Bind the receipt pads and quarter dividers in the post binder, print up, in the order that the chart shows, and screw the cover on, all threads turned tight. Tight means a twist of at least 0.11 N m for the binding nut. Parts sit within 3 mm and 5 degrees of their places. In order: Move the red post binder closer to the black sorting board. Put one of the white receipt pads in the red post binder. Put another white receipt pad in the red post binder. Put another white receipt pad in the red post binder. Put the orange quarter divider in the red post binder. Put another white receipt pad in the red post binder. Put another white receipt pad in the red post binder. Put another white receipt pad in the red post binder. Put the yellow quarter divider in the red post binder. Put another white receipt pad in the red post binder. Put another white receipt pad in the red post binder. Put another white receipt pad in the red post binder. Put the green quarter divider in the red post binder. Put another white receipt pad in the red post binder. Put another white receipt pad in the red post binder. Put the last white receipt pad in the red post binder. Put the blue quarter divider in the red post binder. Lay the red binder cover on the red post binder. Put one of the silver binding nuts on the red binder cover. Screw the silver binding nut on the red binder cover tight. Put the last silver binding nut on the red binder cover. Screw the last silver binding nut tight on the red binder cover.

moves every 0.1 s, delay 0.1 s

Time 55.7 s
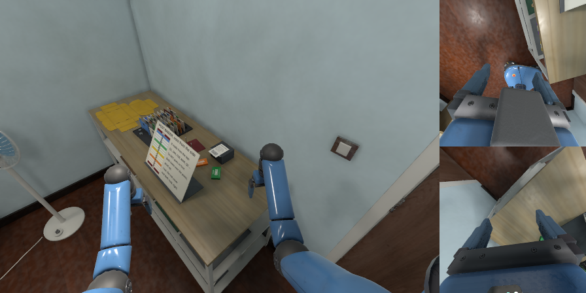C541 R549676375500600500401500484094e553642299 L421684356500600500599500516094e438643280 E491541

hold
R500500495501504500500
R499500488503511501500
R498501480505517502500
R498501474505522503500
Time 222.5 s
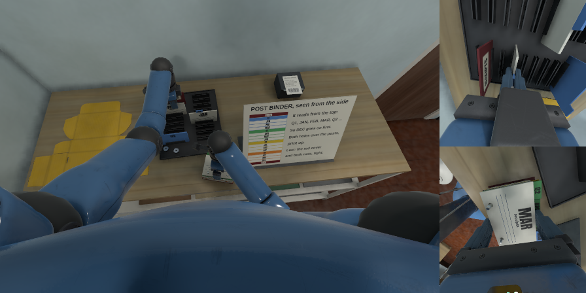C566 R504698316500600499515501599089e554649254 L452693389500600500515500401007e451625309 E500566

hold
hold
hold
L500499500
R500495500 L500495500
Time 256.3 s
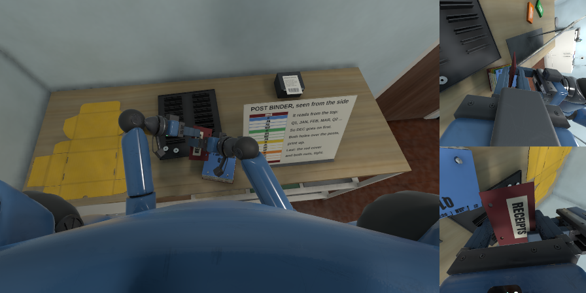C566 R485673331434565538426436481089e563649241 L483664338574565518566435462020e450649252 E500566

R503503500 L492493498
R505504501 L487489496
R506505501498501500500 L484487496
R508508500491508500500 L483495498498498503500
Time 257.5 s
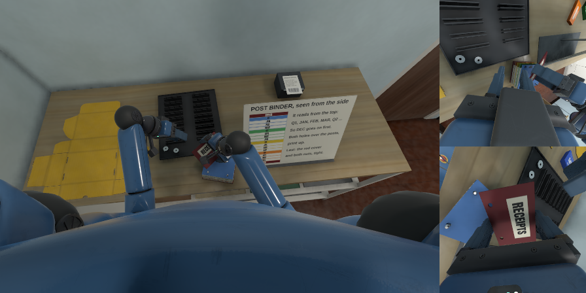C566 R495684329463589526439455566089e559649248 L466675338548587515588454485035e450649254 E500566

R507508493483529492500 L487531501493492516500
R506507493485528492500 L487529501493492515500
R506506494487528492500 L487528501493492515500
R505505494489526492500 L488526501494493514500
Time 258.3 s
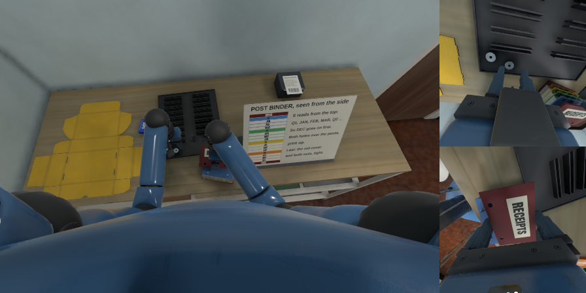C566 R500690324497600503507497600089e550648260 L456700339504600501599495513035e451649259 E500566

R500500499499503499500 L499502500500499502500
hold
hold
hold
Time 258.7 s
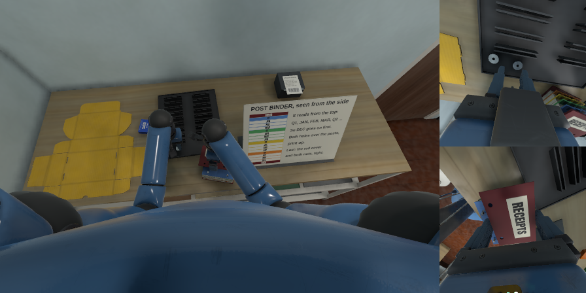C566 R501691323501600500516500599089e548648261 L455702339500600500599500515035e451648259 E500566

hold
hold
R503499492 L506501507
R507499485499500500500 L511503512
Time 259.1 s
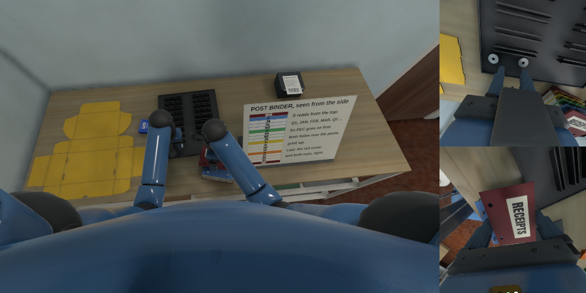C566 R500691323501600500516500599089e548648261 L455702339500600500599500515035e451648259 E500566

R508500484 L508508509
R507500486 L503512503
R504501490 L500513500
R502503495 L499512499
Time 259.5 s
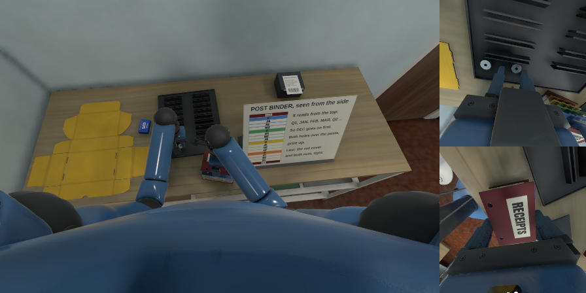C566 R503691317501600500516500599089e552649256 L458706343500600500599500515035e452648263 E500566

R501504498 L499508500
R500505499 L500505500500500500465
R500507501 L500506500
R500508502
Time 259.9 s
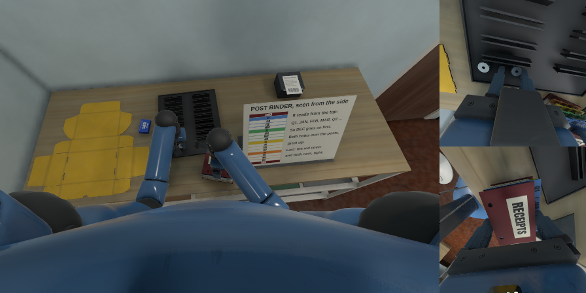C566 R504692316501600500516500599089e553649256 L458708344500600501599499515035e452648264 E500566

R500506501499499500500
hold
R499499501500500500500
hold
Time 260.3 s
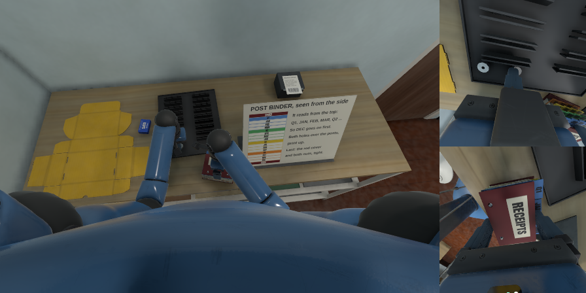C566 R504695316500600499515501599089e553649255 L458708343501600500599499515000e452648264 E500566

hold
hold
R499500501
hold
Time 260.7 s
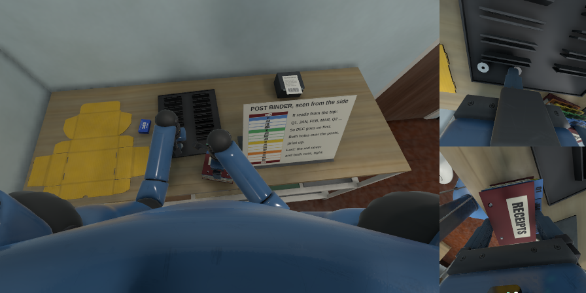C566 R504694316500600499515501599089e553649255 L458708343500600501599500515000e452648264 E500566

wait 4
R499500502
hold
hold
hold
L499503500500500500535
L500499500
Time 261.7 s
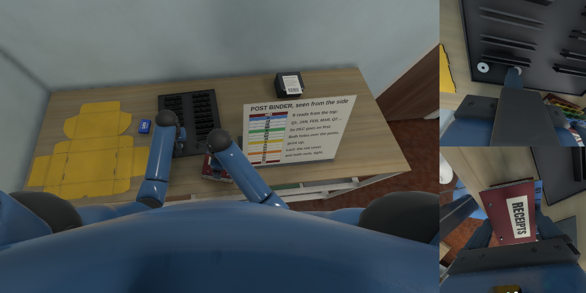C566 R504694316500600499515501599089e553649255 L458708343500600501599500515000e452648264 E500566

L500494500
L500488499
L500485499
L499486500
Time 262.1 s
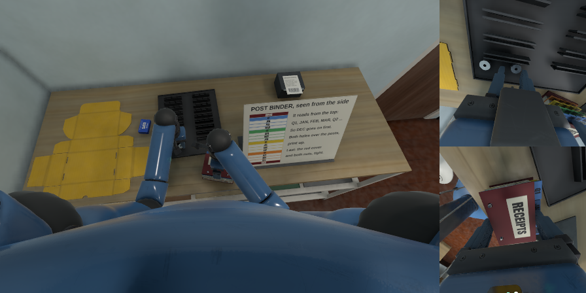C566 R504694316500600499515501599089e553649255 L458705343500600501599500515035e452648263 E500566

L499492500499500500500
hold
hold
hold
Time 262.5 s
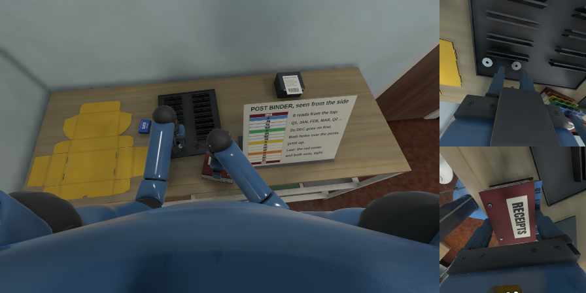C566 R504694316500600499515501599089e553649255 L458702343500600500599500515035e452648263 E500566

hold
hold
hold
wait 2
L503502504
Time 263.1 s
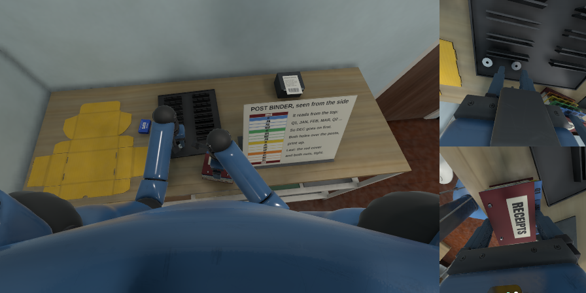C566 R504694316500600499515501599089e553649255 L458702343500600500599500515035e452648263 E500566

L506504507
L505509505
L502513502
L500513500
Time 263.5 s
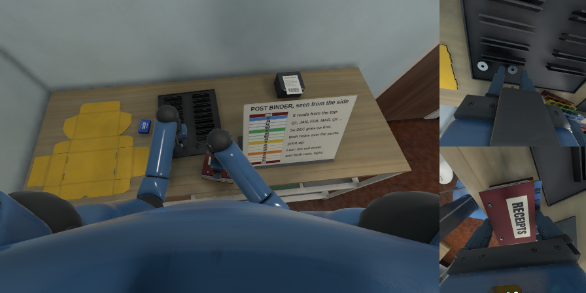C566 R504694316500600499515501599089e553649255 L459705345500600500599500515035e452647265 E500566

L499511500501500500500
L500508500
L500505500500500500465
hold
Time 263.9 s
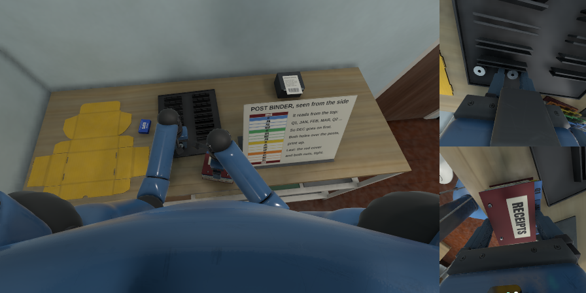C566 R504694316500600499515501599089e553649255 L459709345500600500599500515035e452648265 E500566

hold
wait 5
R500500500500500500510
hold
hold
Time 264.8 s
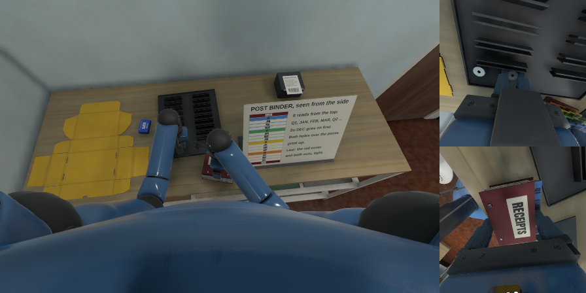C566 R504694316500600499515501599089e553649255 L459710345500600500599500515022e452647265 E500566

hold
hold
hold
R500497500 L500497500
R500492500 L500492500
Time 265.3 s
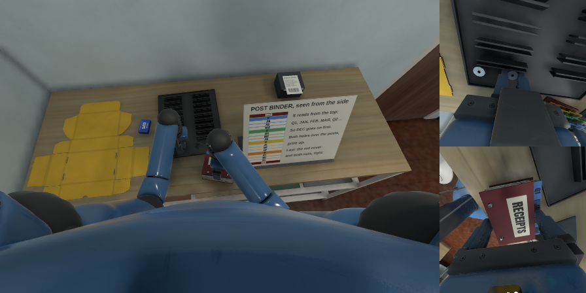C566 R504694316500600499515501599094e553649255 L459710345500600500599500515022e452647265 E500566

R500488500 L500486499
R500486499 L500480499
R502487500501501506460 L503478497500496500500
R504491502504502516460 L507481493500488500500
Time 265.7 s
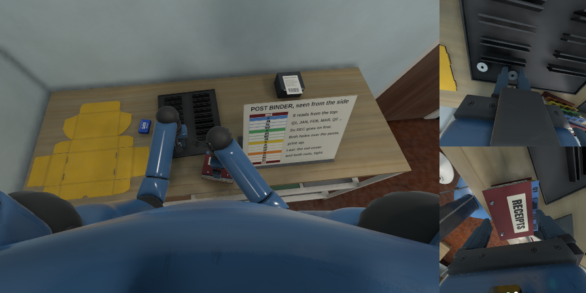C566 R504690316500600499515501599094e553649256 L459704345500600500599500515022e452648265 E500566

R506494504506503524460 L512484488500480500500
R509495505507505530500 L515486484499475500500
R511496506508506532460 L517489480499472499500
R513497507508507532460 L518490479500470499500
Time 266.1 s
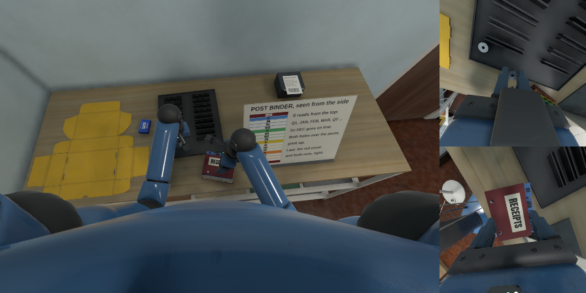C566 R506687318467594507520500598067e561649244 L464696340500600500591500541022e453648261 E500566

R514498508509508531460 L519491477499469500500
R516500508509508528460 L519493476499468500500
R516503507508508524467 L520494475500466500500
R514505506507506520500 L520494475500466500500
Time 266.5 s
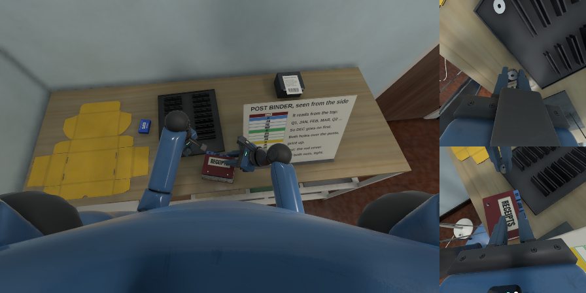C566 R513686321430568523531499595018e560647228 L472692330500600500562500578022e452649254 E500566

R510507504505504514500 L520494475499466500500
R505509502 L520494474499465500500
R501510500 L519495475500465500500
R500509500 L518496476500465500500
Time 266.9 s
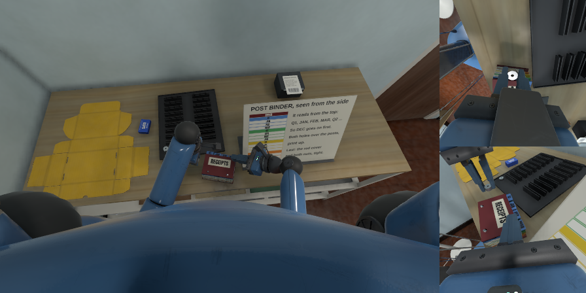C566 R517689323420550533537500593000e556646225 L481690319500600500515500599022e450649247 E500566

R500506500500500500500 L516496479500468500500
R500504499 L514497482500473500500
R500504499 L510498488500481499500
L504500495499491499500
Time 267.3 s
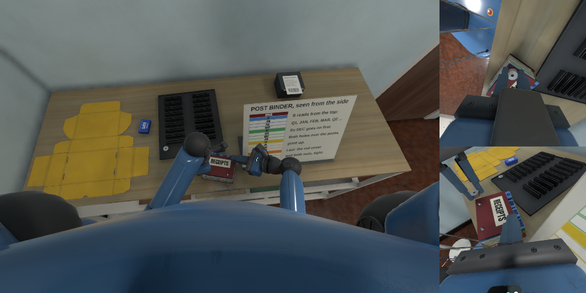C566 R518691323419549533537499593000e556646226 L489688309499600500468500595022e448649244 E500566

hold
R499504499 L500500501500500500500
R499504499
hold
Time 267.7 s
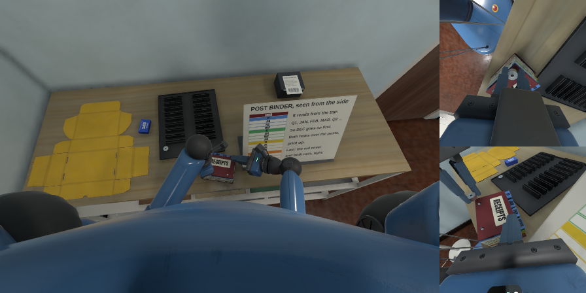C566 R518691323419549533538499593000e556646226 L490688308500600500460500592022e448649243 E500566

hold
hold
hold
hold
L504502502
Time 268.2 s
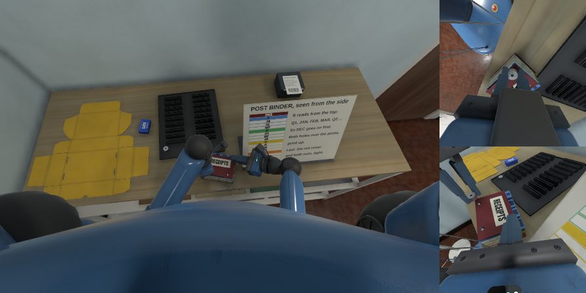C566 R517691323419549533538499593000e556646226 L490688308500600500460500592022e448649243 E500566

L507503504
L507504503
L505504502
L502504501
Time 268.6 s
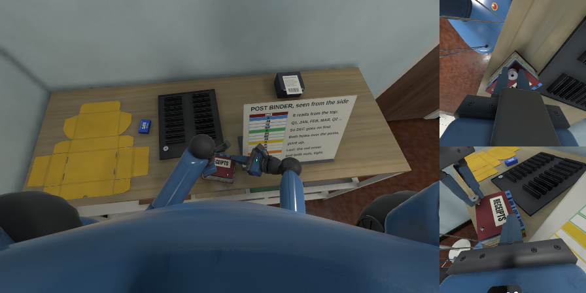C566 R517691323419549533538499593000e556646226 L492689309500600500460500592022e448649245 E500566

L501504501
L500504501
L500504501
L500505500
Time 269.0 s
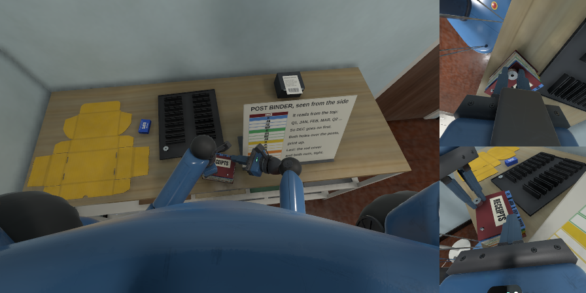C566 R518691323419549533538499593000e556646226 L493691309500600500460500592022e449649245 E500566

L500505500500504500500
L500503501500524500500
L500503501500545500500
L500503501500555500500
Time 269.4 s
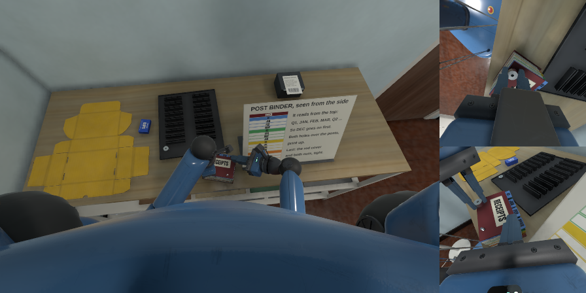C566 R517691323419549533538499593000e556646226 L493692310500600500484500599021e449649245 E500566

L500503501500557500500
L500503501500557500500
L500503500500557500500
L501503500500557500500
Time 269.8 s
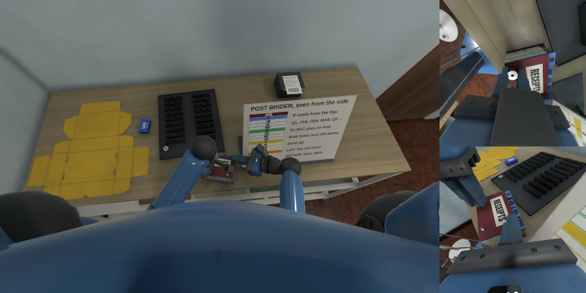C566 R517691323419549533537499593000e556646226 L493692310500600500564500577021e449649245 E500566

L501503500499557500500
L500503500499557500500
L500503500500557500500
L500503500500557500500
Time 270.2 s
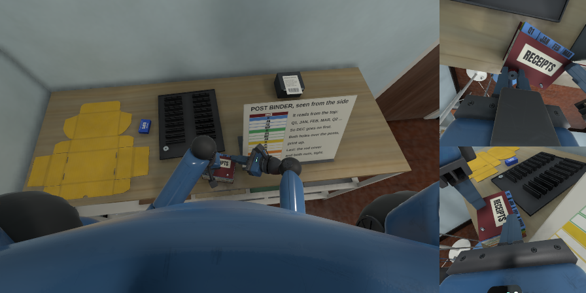C566 R517691323419549533537499593000e556646226 L493692310500600500600500502021e449649245 E500566

L500503499500557500500
L500502499500557500500
L500502499500557501500
L500502499500557501500
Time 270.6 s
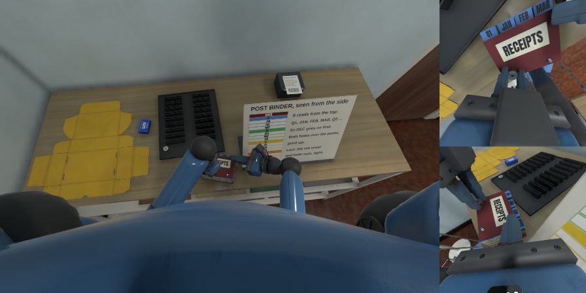C566 R517691323419549533537499593000e556646226 L493692310501600501567500425021e448649245 E500566

L499502499500557501500
L499502499500557500500
L499502500500557500500
L499502500500557501500
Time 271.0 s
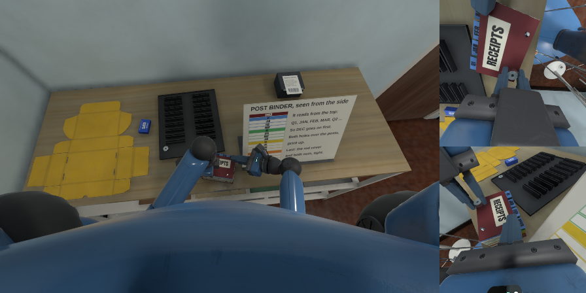C566 R517691323419549533537499593000e556646226 L493692309501600500487500401021e448649245 E500566

L499502500500557501500
L499502500500557500500
L499502500500557500500
L499502500500557500500
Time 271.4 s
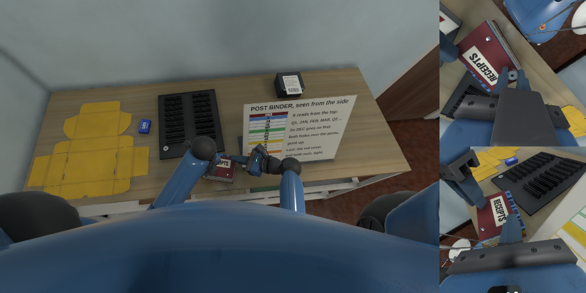C566 R517691323419549533537499593000e556646226 L493692309500600500416500445021e448649245 E500566

L499502500500553500500
L499502501500533500500
L499502501500512500500
hold
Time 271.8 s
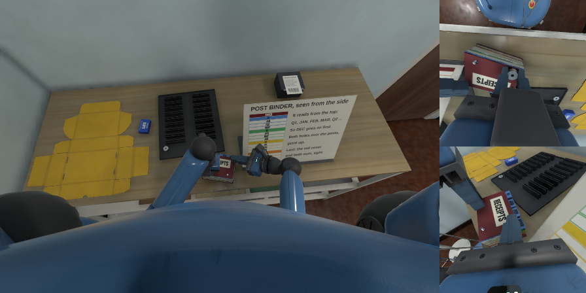C566 R517691323419549533537499593000e556646226 L493692309500600500400500503021e448649245 E500566

hold
L499502501500500500510
hold
hold
hold
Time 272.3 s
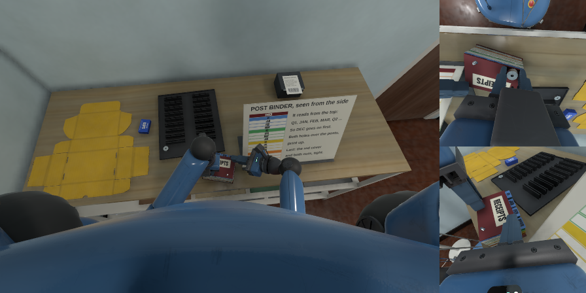C566 R517691323419549533537499593000e556646226 L493693309500600500400500504031e448649245 E500566

L500500500500496500500
L501499500500476500500
L501498501500455500500
L501498501500446500500
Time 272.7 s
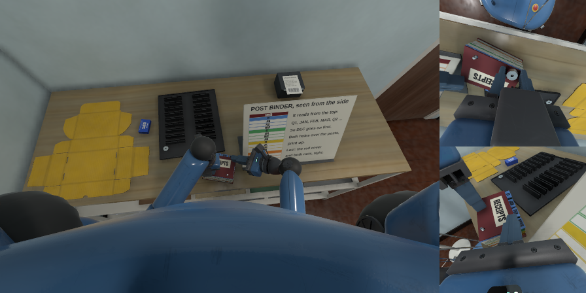C566 R517691323419549533537499593000e556646226 L493693309500600500401500488031e448649244 E500566

L500499501500444500500
L500500501500444500500
L500500500500444500500
L500500500500444500500
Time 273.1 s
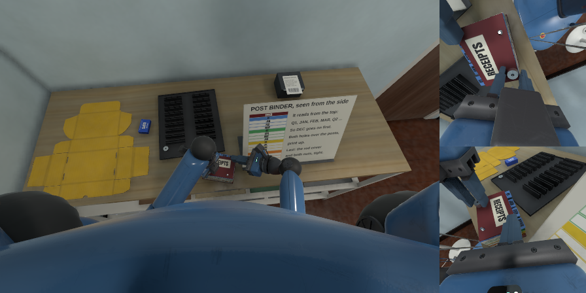C566 R517691323419549533537499593000e556646226 L493692309500600500443501418031e448649245 E500566

L500500500499443500500
L500500501499444500500
L500500501500444500500
L500500501500444500500
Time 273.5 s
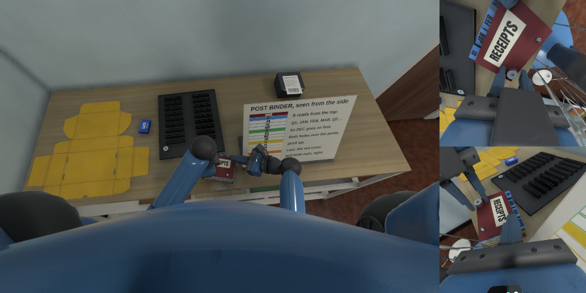C566 R517691323419549533537499593000e556646226 L493692309500600500524500403031e448649245 E500566

L500500500500444500500
L500500500500443500500
L500500500500444500500
L500500501500444500500
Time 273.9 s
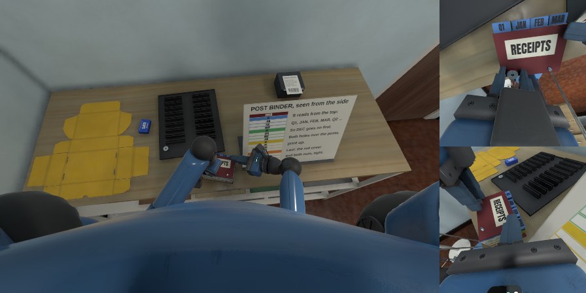C566 R517691323419549533537499593000e556646226 L493692309500600500594500465031e448649245 E500566

L500500501500444500500
L500500500500444500500
L500500500500444500500
L500500500500444500500
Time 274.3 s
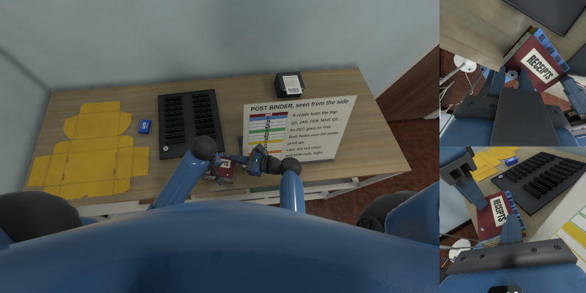C566 R517691323419549533537499593000e556646226 L493692309500600500588500548031e449649245 E500566

L500500501500443500500
L500500501500443500500
L500500500500444500500
L500500500500444500500
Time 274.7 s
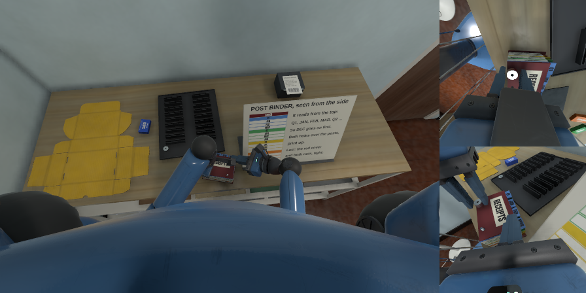C566 R517691323419549533537499593000e556646226 L493692309500600500520500598031e449649245 E500566

L500500500500448500468
L500500501500468500500
L500500501500489500500
hold
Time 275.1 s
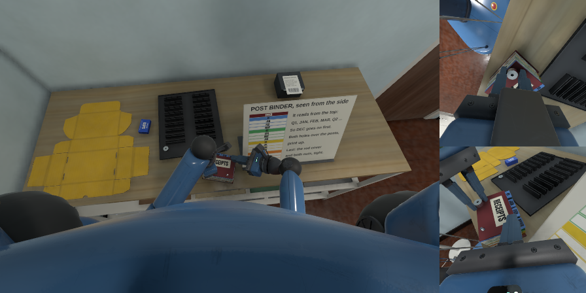C566 R517691323419549533537499593000e556646226 L493692309500600499461501592022e449649245 E500566

hold
hold
L501500500500504500500
L501500500500524500500
L501500500500545500500
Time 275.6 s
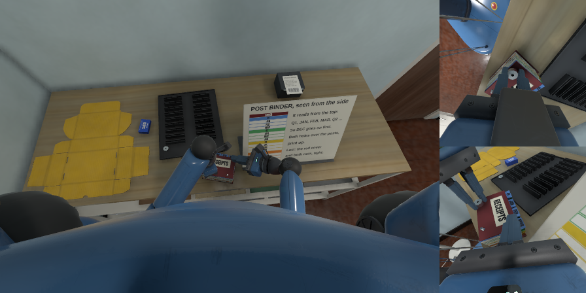C566 R517691323419549533537499593000e556646226 L493692309500600500463500593022e449649245 E500566

L500500500500554500500
L500500500500556499500
L500500500500556500500
L501500500500556500500
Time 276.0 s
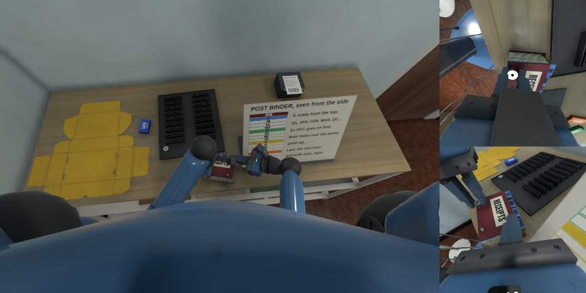C566 R517691323419549533537499593000e556646226 L493692309500600500537500593022e449649245 E500566

L501500500500556500500
L500500500500557500500
L500500500499557500500
L500500500499556500500
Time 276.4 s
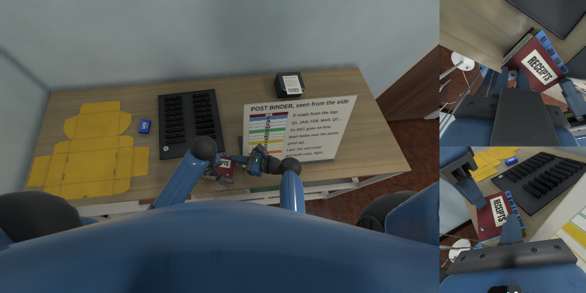C566 R518691323419549533537499593000e556646226 L493692309500600500594500533022e449649245 E500566

L500500500500556500500
L500500500500556500500
L500500500500556500500
L500500500500556500500
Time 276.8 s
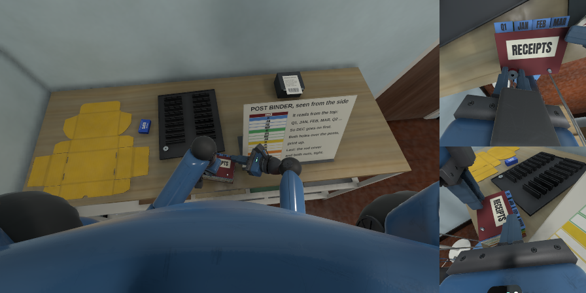C566 R517691323419549533537499593000e556646226 L493692309500600500587500450022e448649245 E500566

L500500500500557500500
L500500500500556500500
L500500500500556500500
L500500500500556500500
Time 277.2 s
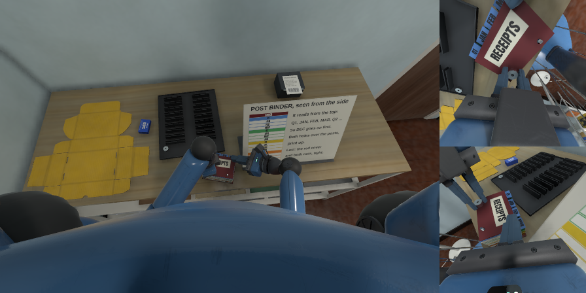C566 R517691323419549533537499593000e556646226 L493692309500600500519500402022e448649245 E500566

L500500500500557500500
L500500500500557500500
L500500500500556500500
L500500500500556500500
